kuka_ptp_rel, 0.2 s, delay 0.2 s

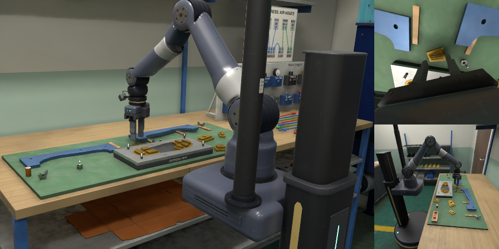R joints -7 48 77 0 55 -21, 567 65 63, 0 0 -100, 48 -88 0, 46. Torso joints 522. Base. Camera -616 796 457, 75 -62 -24, -63 -78 4

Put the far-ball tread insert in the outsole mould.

PTP_REL {A1 0.03, A2 0.74, A3 0.09, A4 0.00, A5 -0.84, A6 -0.03}
